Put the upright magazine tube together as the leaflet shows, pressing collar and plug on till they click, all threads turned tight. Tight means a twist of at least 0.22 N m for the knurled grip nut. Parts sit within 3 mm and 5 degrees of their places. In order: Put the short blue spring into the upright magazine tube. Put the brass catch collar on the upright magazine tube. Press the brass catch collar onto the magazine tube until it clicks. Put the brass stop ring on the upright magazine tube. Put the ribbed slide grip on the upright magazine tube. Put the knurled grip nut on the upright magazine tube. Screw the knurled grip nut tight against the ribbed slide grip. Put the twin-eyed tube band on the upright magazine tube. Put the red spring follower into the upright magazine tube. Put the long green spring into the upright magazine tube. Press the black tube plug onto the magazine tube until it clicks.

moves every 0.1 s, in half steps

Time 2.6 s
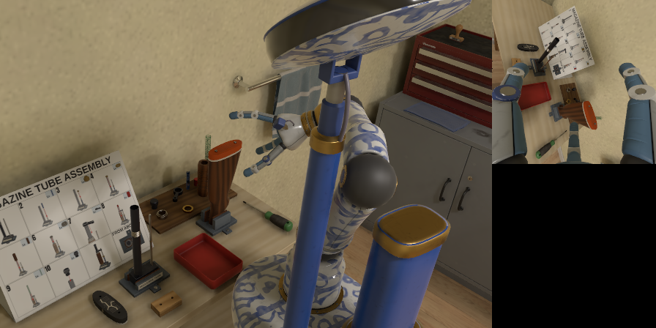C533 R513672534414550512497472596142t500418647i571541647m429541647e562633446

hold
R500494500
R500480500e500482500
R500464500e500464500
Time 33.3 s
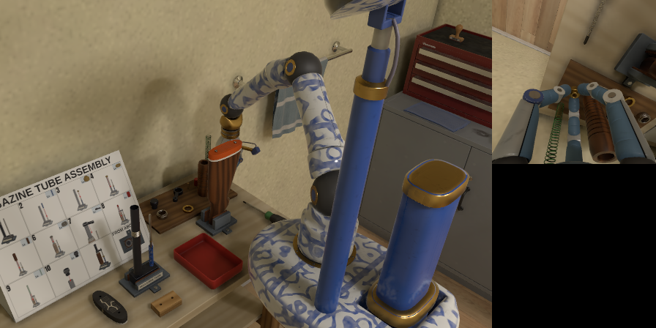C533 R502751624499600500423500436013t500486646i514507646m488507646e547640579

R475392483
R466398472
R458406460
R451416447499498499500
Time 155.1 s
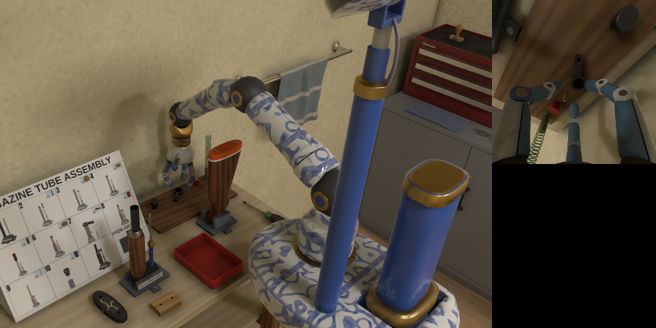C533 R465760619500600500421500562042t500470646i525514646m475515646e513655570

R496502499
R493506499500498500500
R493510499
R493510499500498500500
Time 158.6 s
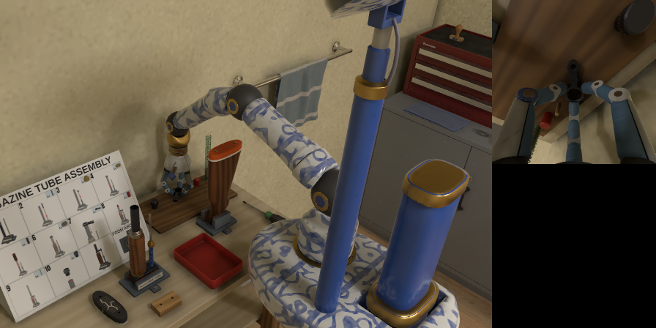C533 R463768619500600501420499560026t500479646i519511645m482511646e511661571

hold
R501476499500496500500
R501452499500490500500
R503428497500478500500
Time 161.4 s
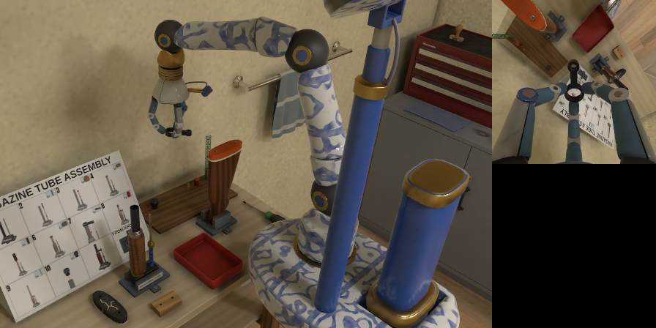C533 R464678557500600501454501411026t500479646i519511645m482510646e541609533

R469514412499462501500
R469522415497462500500
R468528416499462499500
R465534419500462500500
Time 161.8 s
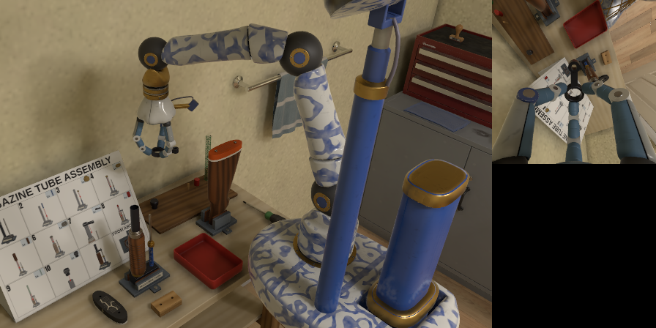C533 R457683539501600500481500402026t500479646i519511645m482510646e538610531

R465538422499460501500
R465542425499460501500
R465546428499462501500
R465546433500464500500
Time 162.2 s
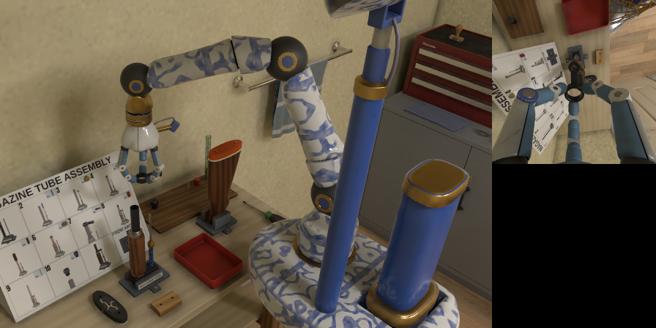C533 R449692524500600500509500400026t500479646i519511645m482510646e530613531

R471546442500468500500
R476540456499474501500i489493495m512493494
R485530470499480501500
R492516486
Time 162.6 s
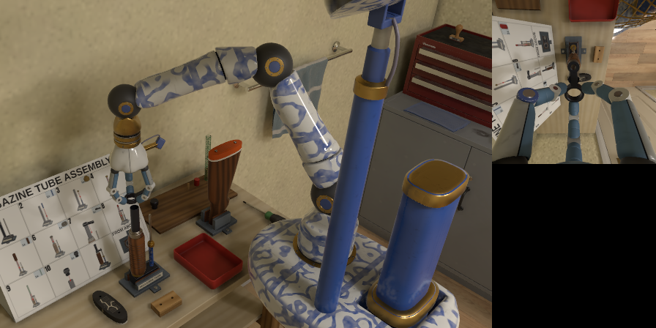C533 R445700515500600500527500404026t500479646i519511645m482510646e522617531

hold
hold
hold
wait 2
R503502503
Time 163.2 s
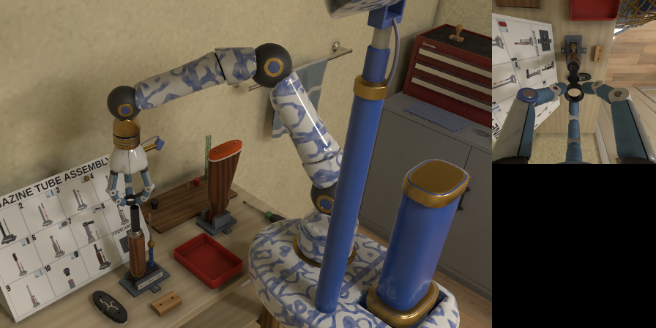C533 R445700515500600499526499404026t500479646i519511645m482510646e522618531

R506504506
R506506506
R506506506500502500500
R506506506
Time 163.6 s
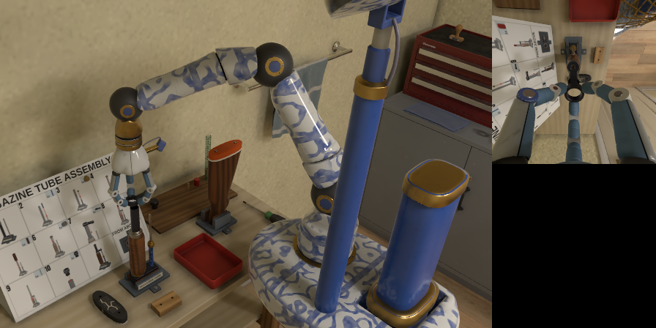C533 R446702516500600499526499403026t500479646i519511645m482510646e523617531

R506506506500502500500
R504508507500502500500
R503508506
R503508503
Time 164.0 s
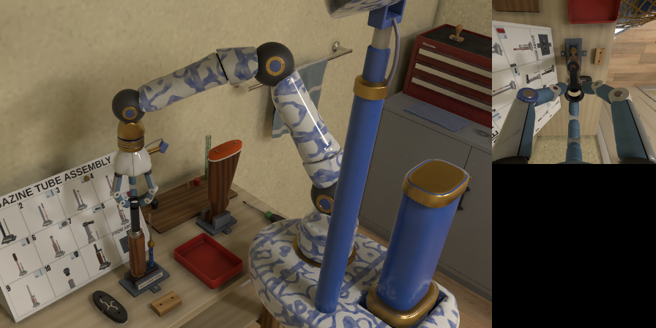C533 R447703517500600499525499403026t500479646i519511645m482510646e523617532

R501508501
R500508500
R499508499
R500506497
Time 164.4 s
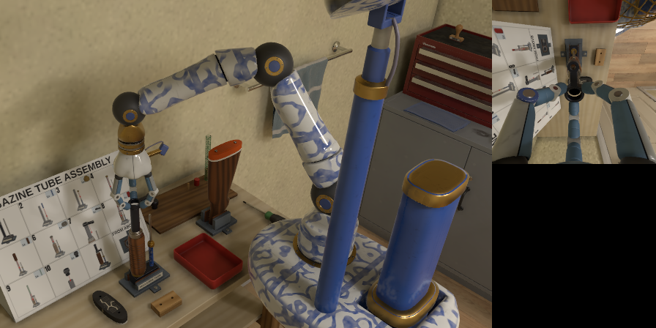C533 R447705518500600499525499403026t500479646i519511645m482510646e523617532

R500506497
R499506499
R500508500
R501508501
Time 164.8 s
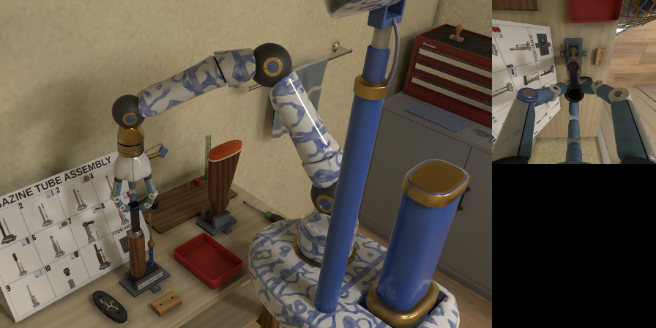C533 R446707517500600499525499403026t500479646i519511645m482510646e522618532

R501510501
R501510501
R500510500
R500510500
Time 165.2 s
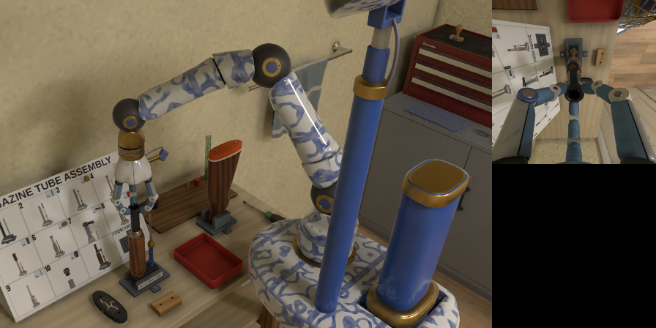C533 R446709517500600499525499403026t500479646i519511645m482510646e521618533

R500510500
R501510501
R501510501
R500510500
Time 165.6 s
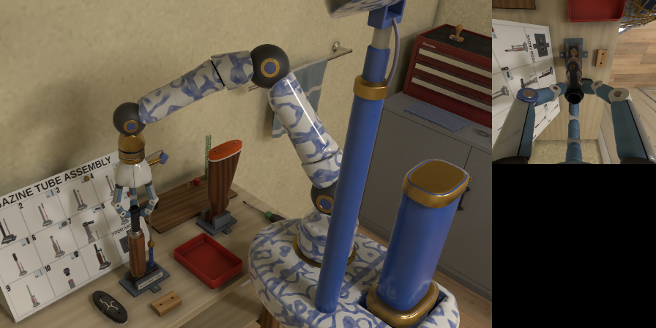C533 R447711517500600499525499403026t500479646i519511645m482510646e521619533

R500512500
R500512500
R500510500
R500510500
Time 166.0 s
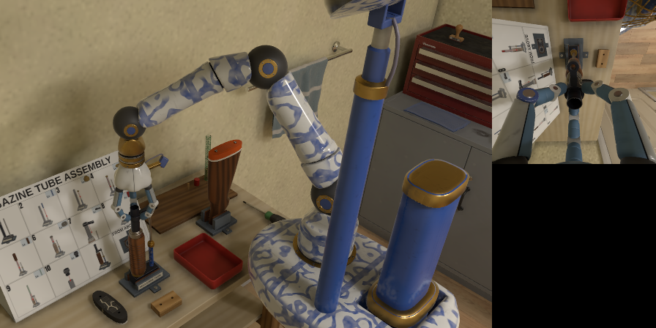C533 R446714517500600499525499403026t500479646i519511646m482510646e520620533

R501510499
R501510499
R500510500
R501510501
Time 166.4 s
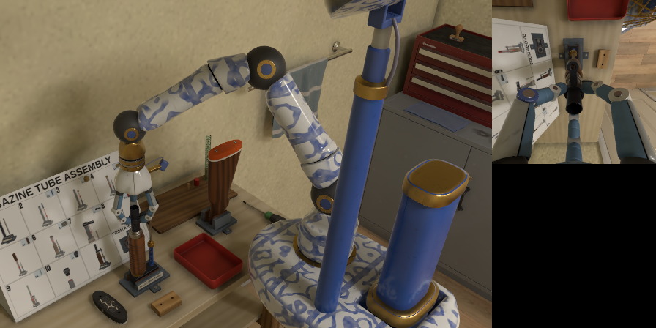C533 R446716517500600499525499403026t500479646i519511646m482510646e519620534

R501510501
R500510500
R500510500
hold
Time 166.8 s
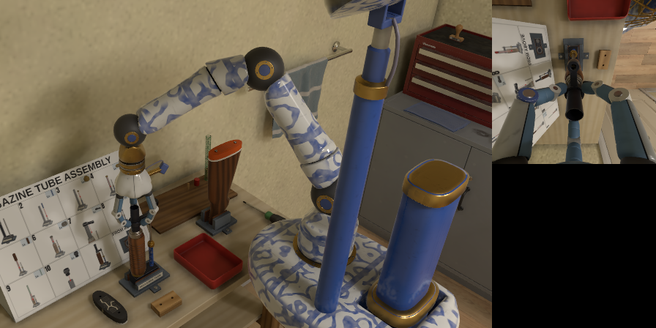C533 R446718517500600499525499403026t500479646i519511646m482510646e518621534

R500502500
hold
hold
R500506500
R500512500
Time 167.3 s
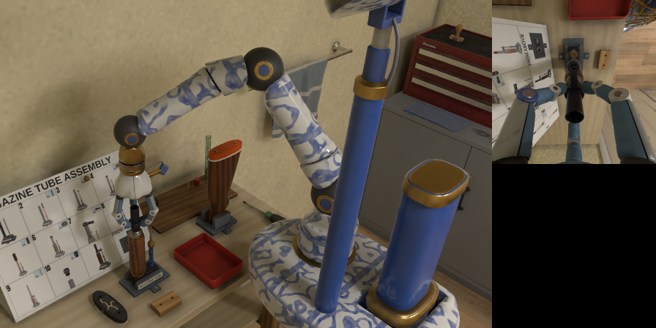C533 R446719517500600499525499403026t500479646i519511646m482510646e518621534

R501514501
R501512501
R501512501m513494494
R500510500
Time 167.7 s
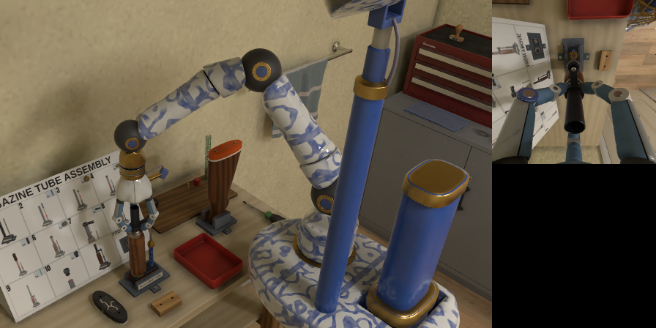C533 R446722517500600499525499403026t500479646i519511646m482510646e517622534

R501508501
R504504501t500507497i492495497m509495496
R506504506t500502499i497498499m503498499
R506504506t500499500i501500500m499500500
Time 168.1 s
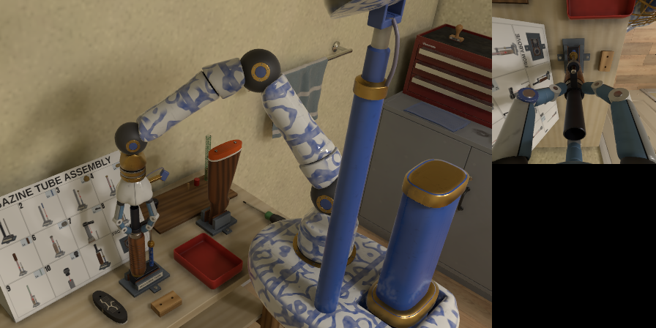C533 R447724518500600499525499403027t500479646i519511646m481511646e516622535

R507504507t500498500i502501500
R507504507t500497500m500500499
R506504506t500497500i503502500m501500499
R504504504t500497500
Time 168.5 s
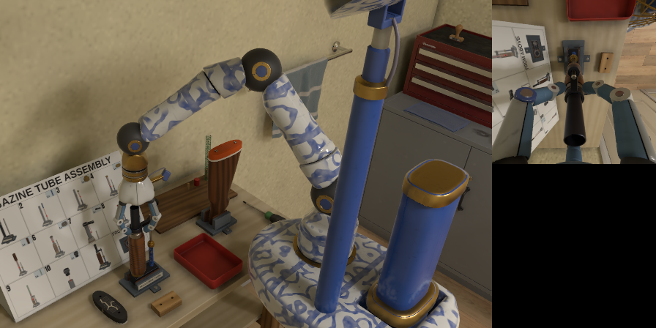C533 R448724518500600499525499403033t500477646i520512646m476513647e517622535

R500502500t500493500i507504500m498502499
R497502494t500493501i505503501m497502500
R497500494i504502501m497503500
Ri502501501m498502500
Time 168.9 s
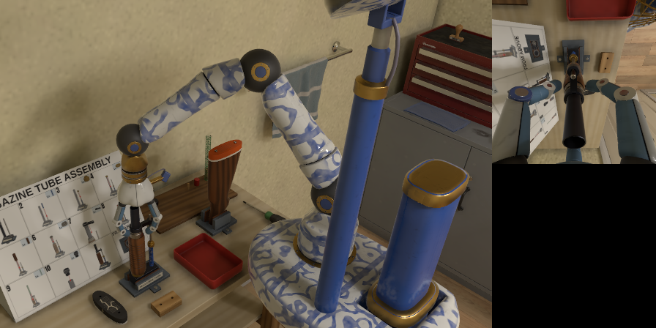C533 R447725518500600499525499403044t500470646i526515646m474515646e516623535

Rt500499500m499501500
hold
R499496499
R500476500
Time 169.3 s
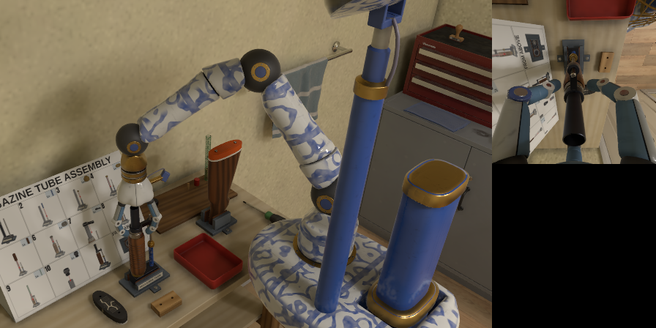C533 R447724518500600499525499403047t500468647i527516647m472517646e516623535

R500454500
R500436500
R500428500t500503500i497498500m502498500
R500426508500502500500t500505500i495497500m504497500
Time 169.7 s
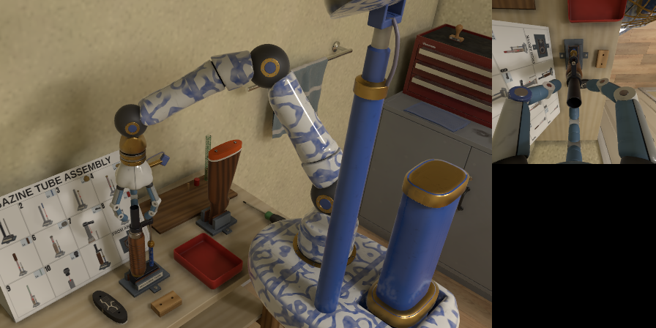C533 R447711518500600499525499403045t500470647i526515647m473516646e521619533

R501428521500506500500t500505500
R501442552500518500500t500505500i495497500m504498500
R504462583501528499500t500504500m504498500
R509486606500534497500m504498500
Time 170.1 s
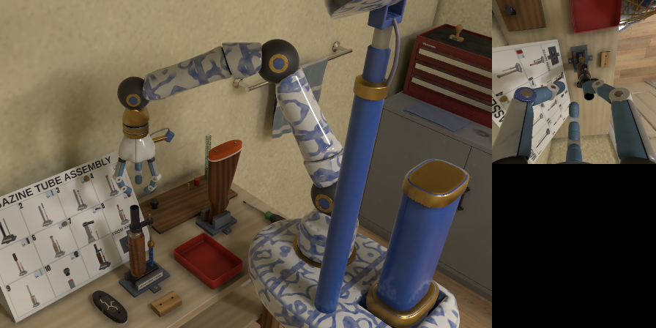C533 R448700531500600500510500401033t500476647i521512647m478513646e526616534

R514502610500536500500t500506498i492495497m508495497
R516516610500538500500t500501500i499500500m501499500
R518524606503538500500m500500501
R519532605504536499500i503502501
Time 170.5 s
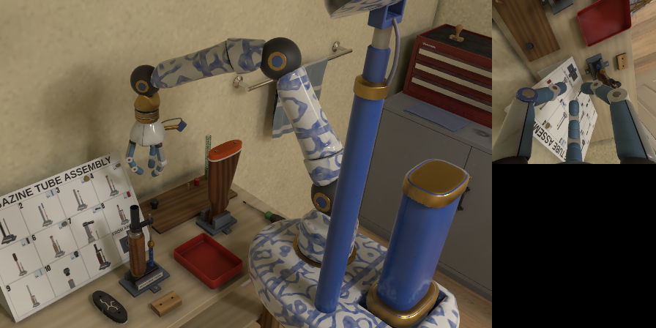C533 R451704554500600500483500402028t500478646i518511646m480511646e528617540

R522536602506536500500
R523542601506536500500
R525544599507536499500
R526546598507536499500
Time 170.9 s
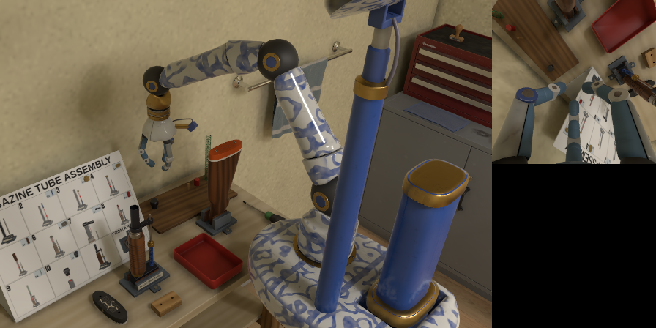C533 R456713575501600504458504409029t500477646i519512647m480512647e527621547

R526550595506536500500
R529552592506536503500
R529554592507536501500
R531556591507536501500
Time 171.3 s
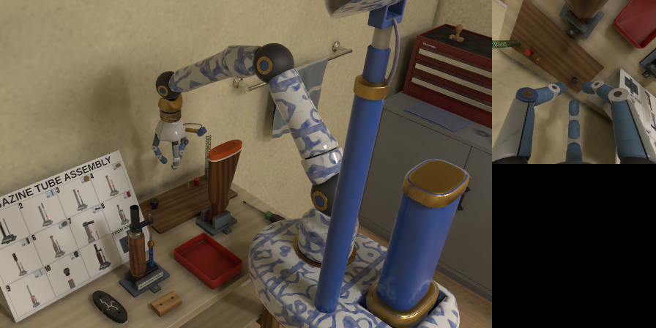C533 R462724595502600507435507424029t500477646i519512647m480512647e526626554

R531560588507536501500
R533560585506536503500
R533562585507536504500
R535564584508536503500
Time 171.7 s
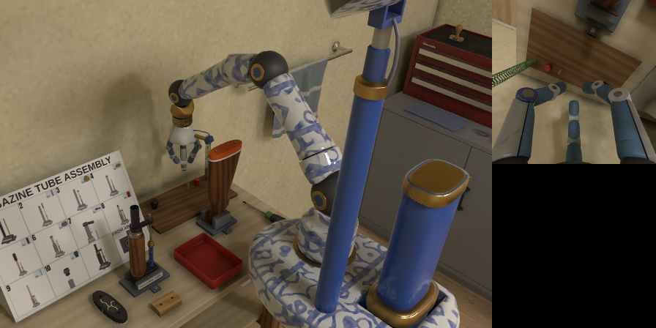C533 R469737613502599510417508444029t500477646i520512647m480512647e524634563

R533566579507536501500
R532564572506534503500
R529562567507530504500
R524552550506524503500
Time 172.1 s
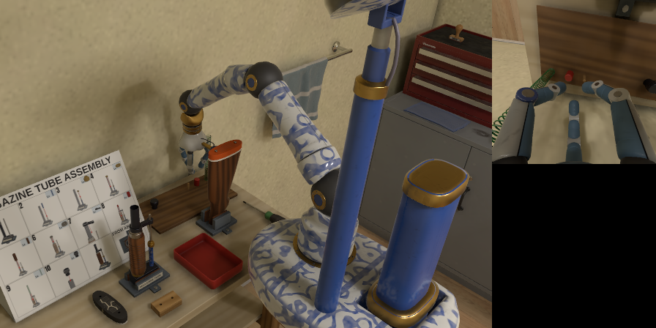C533 R475751628504599513406508466029t500477646i520512647m480512647e522644571

R515538533503518503500
R508520517501510501500
R503506506501504501500
hold
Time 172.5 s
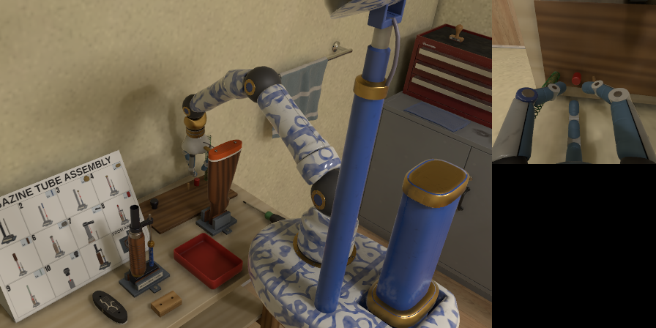C533 R477755631504599513404507472029t500477646i520512647m480512647e522649573

hold
R501518499
R503538497
R503544497
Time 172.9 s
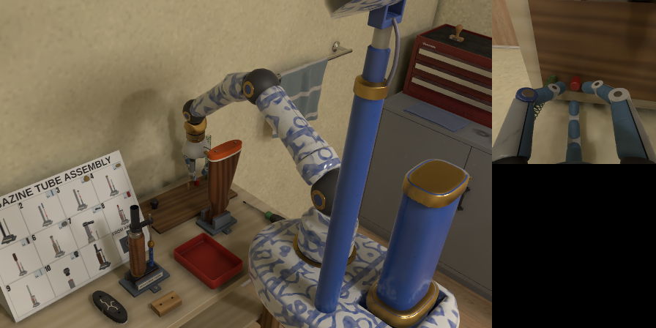C533 R477758631504599513404507472029t500477646i520512647m480512647e521651574

R501538499
R500528500
R500516500
R500508500
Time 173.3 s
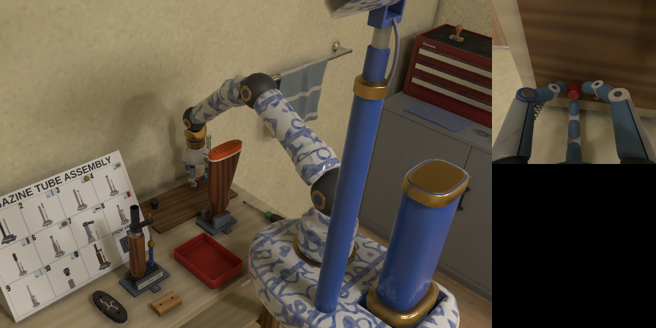C533 R477765631504599514404507472029t500477646i520512647m480512647e520654575

hold
hold
Rt500503500i498498500m503498500
Rt500505500i496497500m505497500
Rm505497500
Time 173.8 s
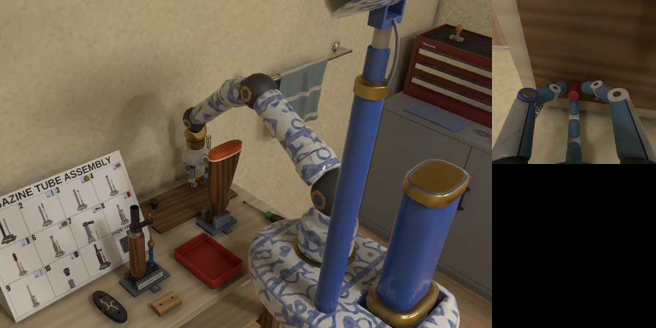C533 R477765631503599514404507472025t500480647i518510647m482510647e520654575

Rt500504500i496498500m504498500
Rt500507497i491495496m510494495
Rt500502500i498499500m501499499
Rt500504498i495497497m506497497
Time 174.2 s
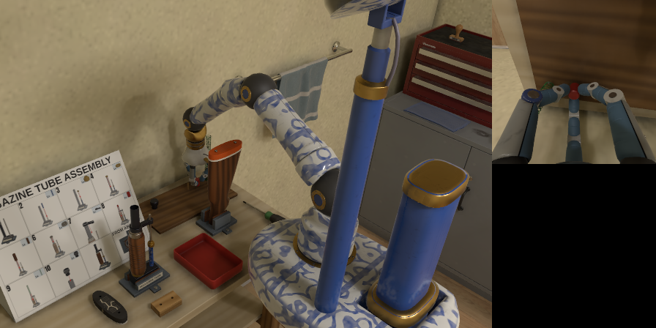C533 R477765631503599514404507472015t500484646i514508646m487508646e520654575

Rt500507497i491495495m510494495
Rt500509496i489494494m512493494
hold
hold
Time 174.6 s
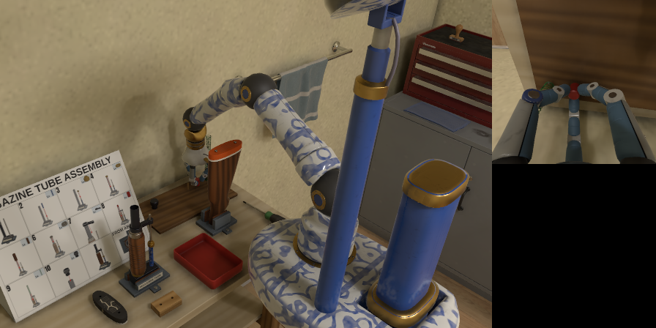C533 R477765631503599514404507472014t500485646i513507645m488507646e520654575

R500476497m510494495
R499450496t500507497
R493426484
R489412472
